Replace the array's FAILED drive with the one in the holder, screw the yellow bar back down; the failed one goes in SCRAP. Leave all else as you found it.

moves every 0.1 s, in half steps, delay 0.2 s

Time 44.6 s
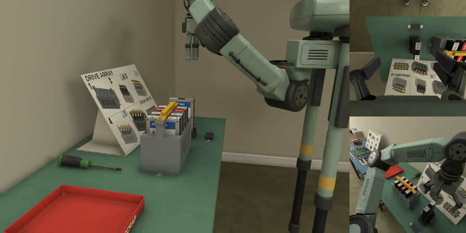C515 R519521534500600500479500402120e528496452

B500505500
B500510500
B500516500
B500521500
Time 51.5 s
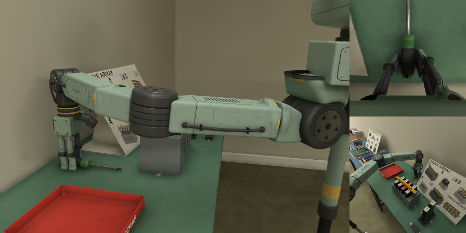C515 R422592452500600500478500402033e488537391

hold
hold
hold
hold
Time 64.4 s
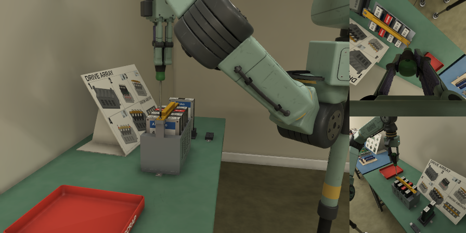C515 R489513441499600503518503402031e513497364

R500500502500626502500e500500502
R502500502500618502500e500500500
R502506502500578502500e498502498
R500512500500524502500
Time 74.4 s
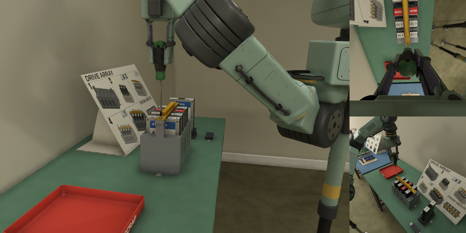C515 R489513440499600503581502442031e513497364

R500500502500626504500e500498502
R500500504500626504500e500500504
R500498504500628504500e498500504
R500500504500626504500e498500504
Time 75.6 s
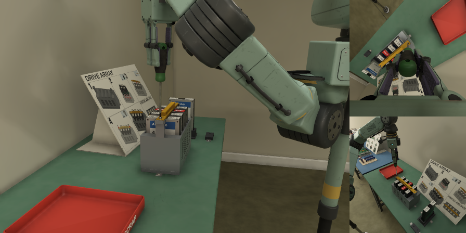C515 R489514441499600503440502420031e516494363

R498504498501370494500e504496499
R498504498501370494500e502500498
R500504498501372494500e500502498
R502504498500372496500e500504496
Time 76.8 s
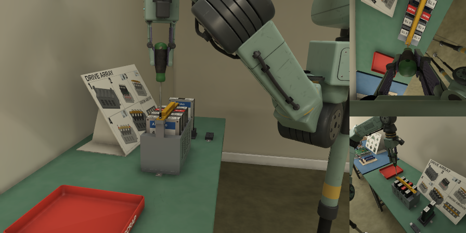C515 R490514440498600502589501546031e519491362

R501504504503370494500e498504500
R501504504502372496500e496504500
R500504504502374496500e496504500
R498504504502374496500e496504500
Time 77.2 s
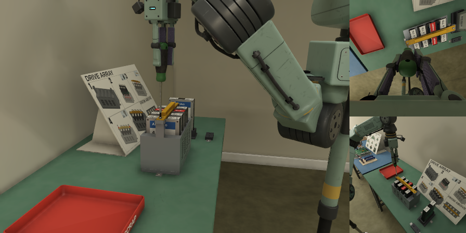C515 R491514441499600502530499595031e519491363

R498504504502374496500e496504500
R498504504502382496500e496504500
R498504502502422498500
R498504502500464498500e498502500
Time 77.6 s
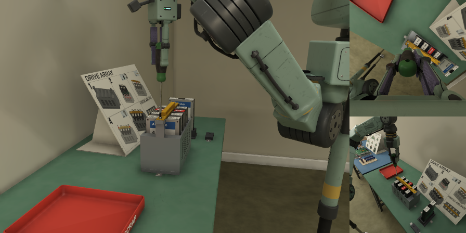C515 R491514441499600502438498578031e519491363

hold
hold
R500496500
R502492500502508500500
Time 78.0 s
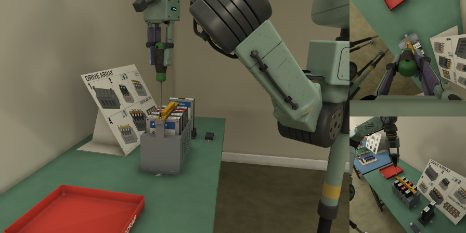C515 R490514441499600502427498568031e519491363

R502490500500550502500e471528507
R502496498500596504500e461540509
R500500498500622504500e473528507
R500500496498624502500e494508501
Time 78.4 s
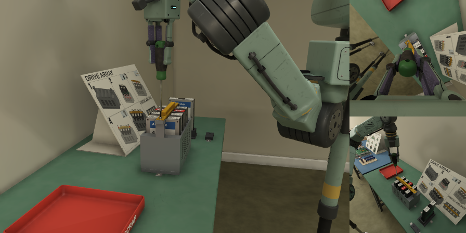C515 R491512441499600503453497588031e514496364

R500498496498626504500e500500500
R498500498500624504500e502500498
R498500498500628504500e502500496
R499500496500628504500e502498498
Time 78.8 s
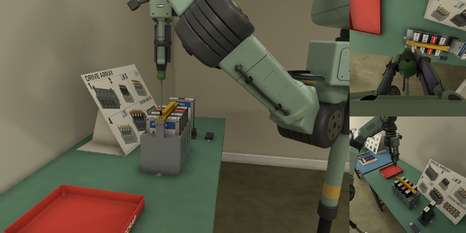C515 R491513441499600502528498596031e513497364

R498500498500628504500e502498498
R496500498500626504500e500498500
R496500500500626504500e500498500
R496500500500626504500e500498502
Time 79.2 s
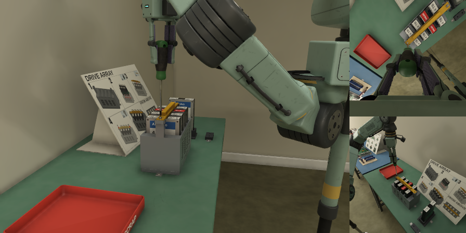C515 R490513440499600503593500538031e514497364

R498500500498626504500e500500504
R498498502498628504500e500498504
R498498504500626504500e500498504
R498500504500626504500e498500502
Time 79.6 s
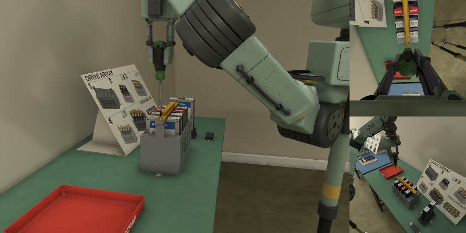C515 R489513440499600502581502442031e513497364

R498500502500624504500e498500502
R500500504498626504500e498498504
R500500504498626504500e500498504
R501500504500628504500e500498504
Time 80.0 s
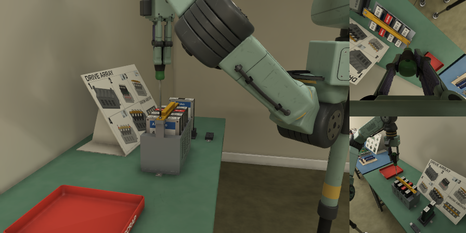C515 R489513441499600503507503400031e513497365

R502498502500626502500e500500502
R502500502500620502500e500500502
R502506502500576502500
R500512500500522502500
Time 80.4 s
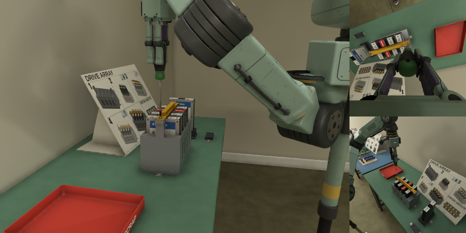C515 R489512441499600503434502425031e513497365

R500510498500456500500e524478489
R498506498500404498500e542458485
R498504498500378496500e533468490
R498504498500374496500e513490496
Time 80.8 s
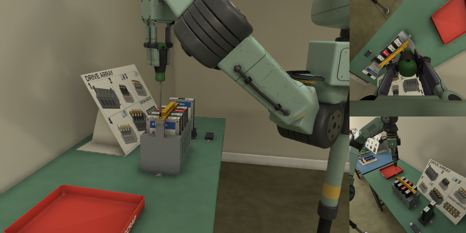C515 R489514441499600503442501419031e517493363

R499504496500372496500e504500499
R500504496500374496500e502502496
R500504496500372496500e500502496
R500504498501372494500e500500496
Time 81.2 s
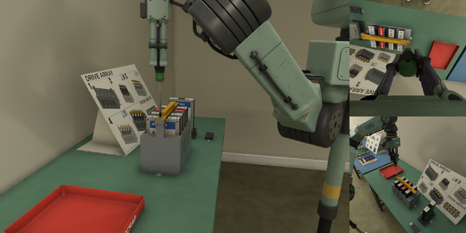C515 R489514441499600502515503401031e519492363

R502504498501372494500e500502496
R504504499500372496500e500502498
R504504499502372496500e500504496
R502504500503374494500e498504498
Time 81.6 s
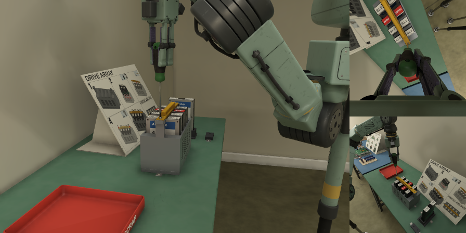C515 R490514440498600502592502460031e519491362

R502504500503370494500e498504498
R504504502503372494500e498502500
R504504502502370496500e498504498
R501504504502370496500e496504500
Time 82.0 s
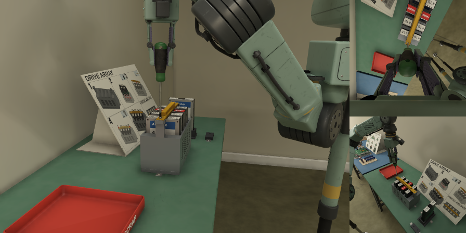C515 R490514440499600502594501535031e519491362

R501504504503370494500e496504500
R500504504502370496500e496504500
R500504504502374496500e496504500
R500504504502372496500e496504500
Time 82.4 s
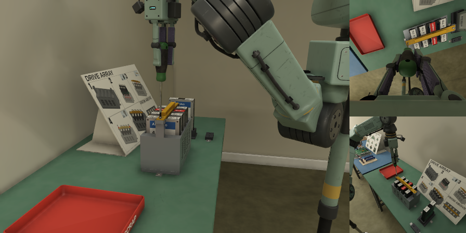C515 R491514441499600502530499595031e519491363

R498504504502372496500e498502502
R498504504502380496500e498504502
R498504504500422498500e498502502
hold
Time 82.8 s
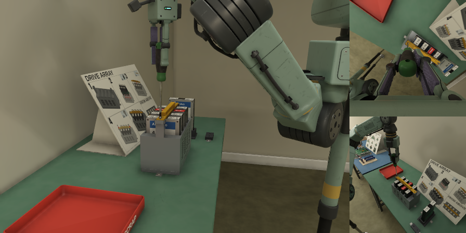C515 R491514441499600502445498584031e519491363

R500504500500492500500
hold
hold
R500498502
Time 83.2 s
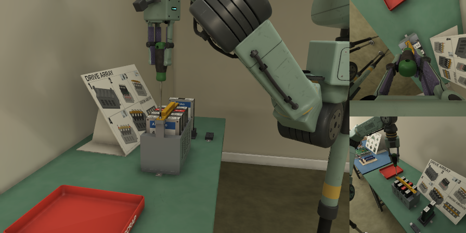C515 R491514441499600502427498568031e519491363

R500492502500508500500e489508505
R500490500500548500500e469530508
R500494498500594502500e463538508
R500500496500622502500e475526503
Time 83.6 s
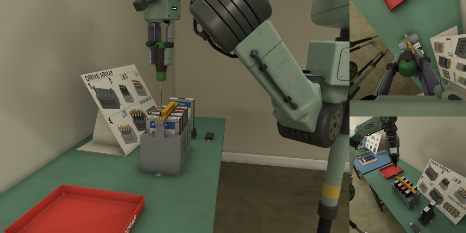C515 R491512441499600502435498576031e516493364

R502500496500628504500e494508499
R502500496500628504500e502500496
R500500496500628504500e502500496
R497500496500628504500e502498498
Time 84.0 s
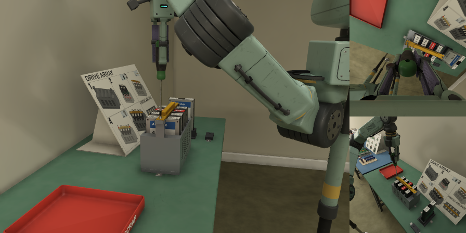C515 R491512441499600503517497599031e513497364

R496500498500626504500e502498498
R496500498500624504500e502498500
R498500498500628504500e500500500
R496500498500626504500e500500500
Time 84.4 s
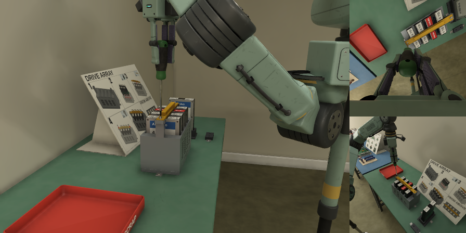C515 R490512440499600503582499558031e514497364

R496498500500626504500e500498502
R496498501500626504500e500498502
R498500502500628504500e500498504
R498500504500628504500e500498504
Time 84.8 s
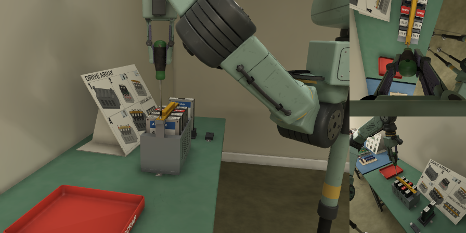C515 R490512440499600503596501473031e514497364

R498500504500628504500e498498504
R498498504500628504500e498498504
R500500504500628504500e498500504
R500500504500628504500e500500504
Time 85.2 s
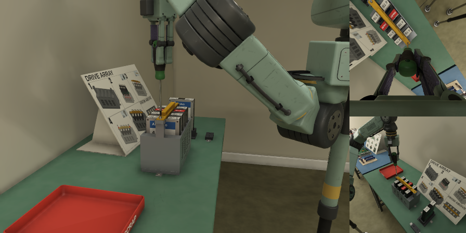C515 R489512441499600503539503408031e513497364

R501500504500626504500e500498504
R502498502500628504500e500498504
R504500502500620504500e498500502
R502506502500580504500e498502500
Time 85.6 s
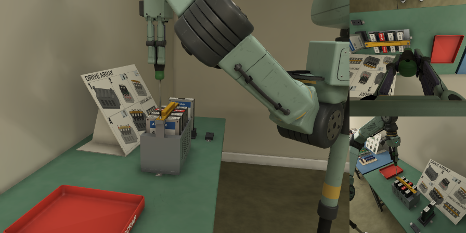C515 R489512441500600503453502412031e513497365

R500512500500524502500
R498510498500456498500
R498506498500404498500e525476491
R498506498500380496500e529472492
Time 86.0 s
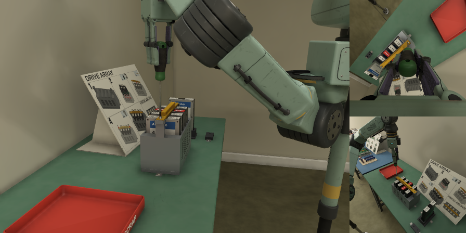C515 R489513441499600503426501432031e514496364

R499504496500374496500e521480495
R499504496500372496500e511492495
R500504496500370496500e502500498
R500504498501372494500e502500498
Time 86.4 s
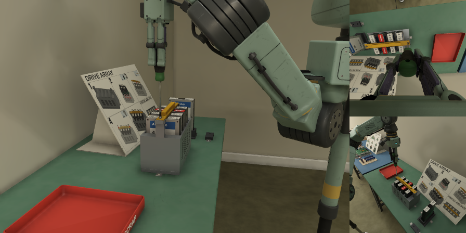C515 R489514441499600503504503400031e519492363

R502504498501372494500e502500498
R502504498501372494500e500502498
R504504499500372496500e499504496
R504504499502374496500e499504496
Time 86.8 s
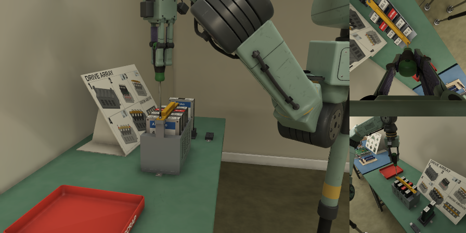C515 R489514440499600502574503432031e519491363

R504504500503372494500e499504496
R502504500503370494500e498504498
R504504502503372494500e498504500
R504504502502374496500e498504498
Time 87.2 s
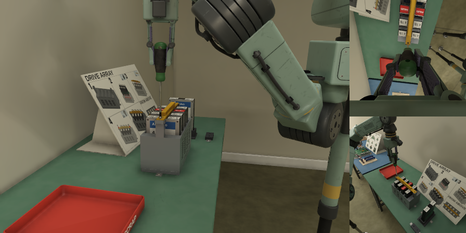C515 R490514440498600502599501515031e519491362

R501504504502372496500e498504500
R501504504503372494500e496504500
R500504504502370496500e496504500
R500504504502372496500e496504500
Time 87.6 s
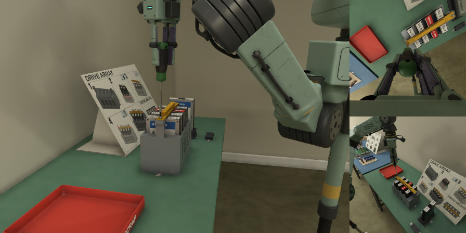C515 R491514440499600502551499586031e519491363

R500504504502370496500e496504500
R498504504502374496500e496502501
R498504504502380496500e496502501
R498504504500420498500
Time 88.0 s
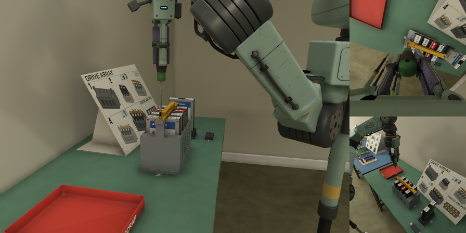C515 R491514441499600502455498589031e519491363

hold
R500504500500494500500e496506500
R498504500e494510497
R498504500
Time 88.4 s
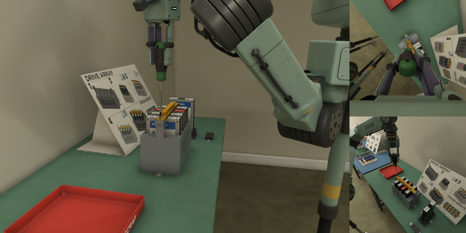C515 R491514442499600502427498568031e519491363

hold
R500498502
R500492500500508500500
R502490500500550502500e471526507
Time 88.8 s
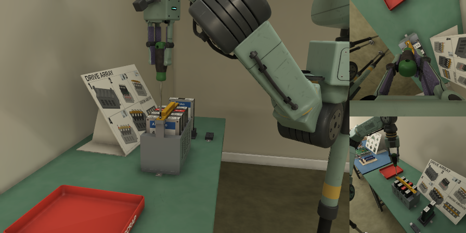C515 R491513441499600502427498568031e519491363

R502494498500596502500e461538507
R500500496500620502500e475526503
R500500496500626504500e496508500
R502498496500626504500e502500496
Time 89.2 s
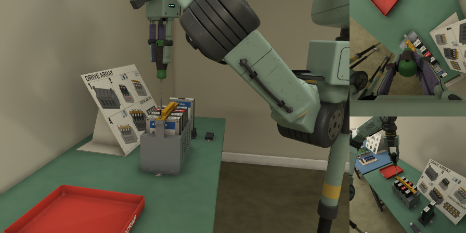C515 R491512441500600502474498596031e513496364

R500500496500626504500e502500496
R497500496498626504500e502500496
R497500496500628504500e502500498
R496498498500628504500e502498498
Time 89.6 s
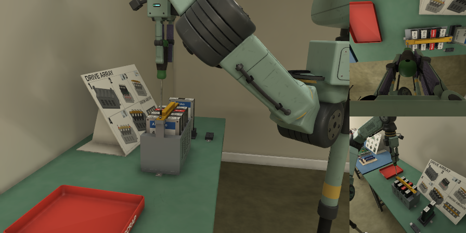C515 R491512440499600503549498587031e514497364

R496500498500626504500e502498498
R496500500500624504500e500500500
R496500500498626504500e500500502
R496500501498624504500e500498504
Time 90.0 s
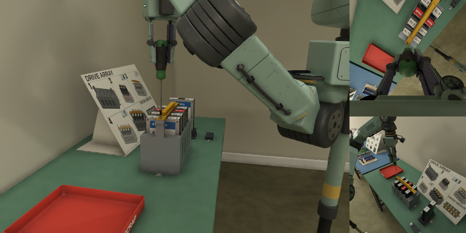C515 R490512440499600503599501515031e514497363

R496500501500628504500e500498504
R498500504500626502500e498500502
R498500504500628504500e498500504
R498498504500626504500e498498504
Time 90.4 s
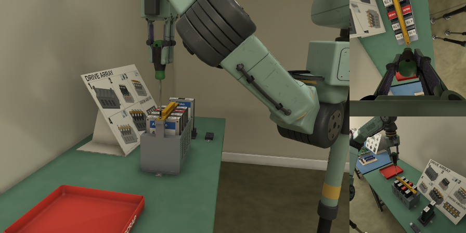C515 R489512440499600503566502425031e514497364

R500498504500626504500e500498504
R501498504500626504500e498498504
R501500504500626504500e498500504
R501500504498628504500e500498504
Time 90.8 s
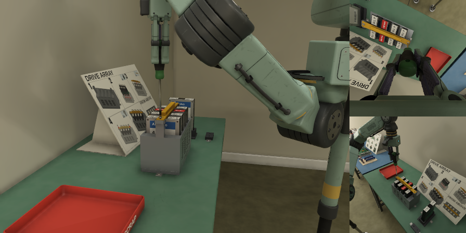C515 R489512441499600503495503400031e513496365

R501502504498618504500e500500504
R502506502500578502500e498502500
R500512500500524500500
R498510498500458498500
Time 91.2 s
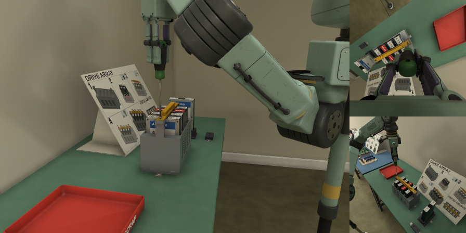C515 R489512442499600502422501437031e513497365

R498506498500408498500e526478489
R499504496500380496500e531474490
R499504496500374496500e523482493
R499504496500374496500e511492495
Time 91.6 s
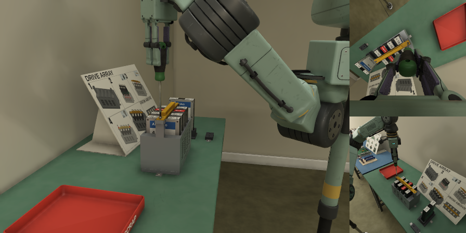C515 R489513441499600503459502409031e517493364

R500504496500372496500e502498496
R500504496500376496500e502500496
R502504496500374496500e502502496
R502504498500374496500e500502496
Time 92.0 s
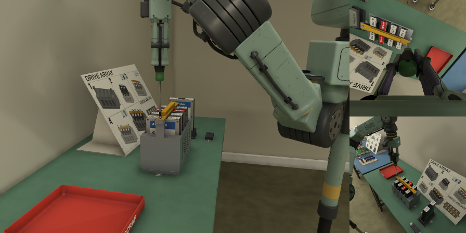C515 R489513440499600503544503410031e519491363

R504504499500374496500e500502496
R504504499503374494500e500502496
R504504499503372494500e500504496
R504504500503372494500e500502498
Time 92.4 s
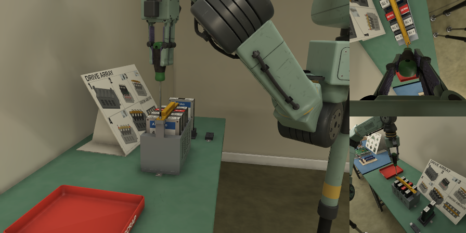C515 R490513440498600502594502466031e519491362

R504504502501376494500e498502500
R504504502500372496500e498502500
R504504502502376496500e496504500
R503504504502374496500e496504500
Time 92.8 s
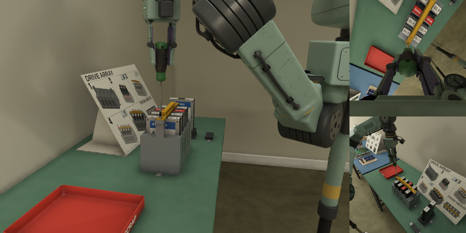C515 R490513440499600502586500551031e520491362

R501504504503374494500e496504501
R499504506502376496500e496504501
R499504506502374496500e496504501
R499504506502372496500e496502501
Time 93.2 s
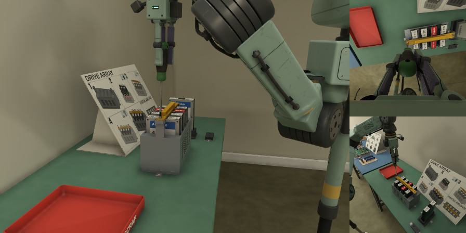C515 R491513441499600502516498599031e519491363

R498504504502374496500e496504501
R498504504502372496500e496504501
R496504503502376496500e496504503
R496504503500376496500e496502503
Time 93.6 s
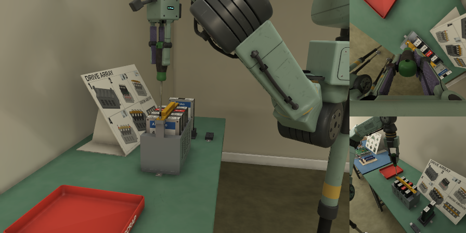C515 R491513441499600502426497567031e519491363

R496504503500380496500e496502501
R496504501500422496500
R498504500500466498500
hold
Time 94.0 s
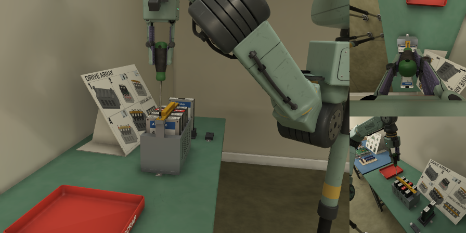C515 R490513442499600502400499502031e518491364

hold
R500496500e492508503
R500490500500504500500e489510505
R500490500500524500500e481516506
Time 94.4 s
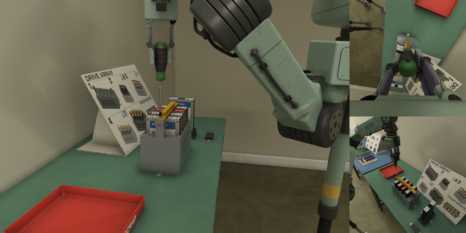C515 R490513442499600502400499495031e518491364

R502494500500550502500
R508498503500584502500e473526507
R514500504500610502500e481518506
R517500510500620502500e491508505
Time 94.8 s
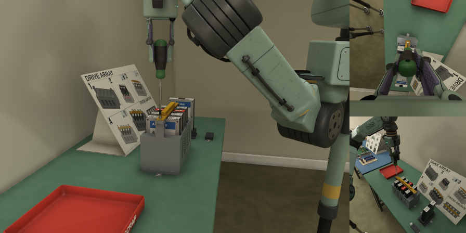C515 R490512442499600503402498520031e514495365

R520500515500624504500e495502507
R522502521500626504500e492502513
R523500525500624504500e488502517
R523500529500624504500e485502522
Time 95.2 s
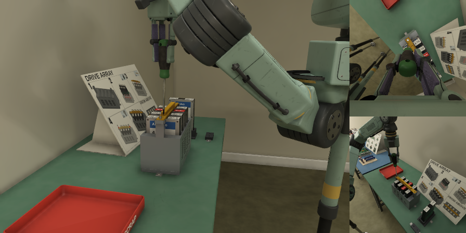C515 R494512445499600503461497592031e512497367

R522500533501626504500e483502526
R521502539501626504500e482504532
R519502545501626504500e479502538
R516502548500626504500e479502544
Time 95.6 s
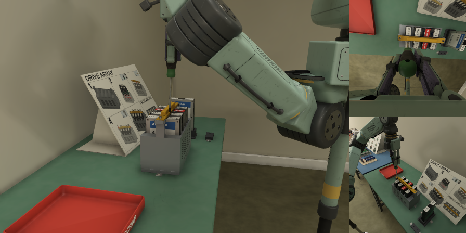C515 R499512452499600503546497589031e508497372

R514500550500626504500e478502548
R510500552501626504500e480504550
R507500555501626504500e482504550
R505502557501624504500e483502552
